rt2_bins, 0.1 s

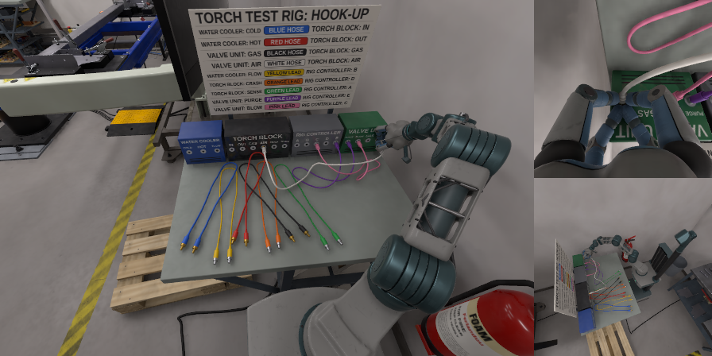R 713 -400 88, 68 4 -73, 47 73 49, 8, tips 0 -19 155, 18 0 154, 0 8 150, -9 0 150. Base. Head -6 49. Camera 17 155 687, 66 -7 -75, -10 -100 0

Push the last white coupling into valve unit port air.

0 126 128 128 128 128 128 242 128 122 131 137 128 133 128 134 132 122 128 132 128 128 128 128 128
